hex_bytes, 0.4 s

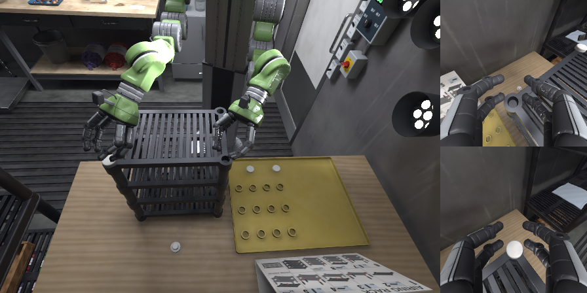R -270 473 338, -42 59 -69, -85 0 52, 32, tips 18 -25 147, 18 23 147, -18 26 147, -18 -27 147. L 48 483 363, -45 59 -67, -83 0 56, 33, tips 18 25 147, 18 -24 147, -18 -23 147, -18 24 147. Base. Camera 947, 5 79 61, 100 -7 0

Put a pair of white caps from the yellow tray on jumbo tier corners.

6E76755BE8F780474C9A68007EF80180081880080080080080080E80572D77D6E67717CA8439928008158018007E68008007E7800800817800800800800
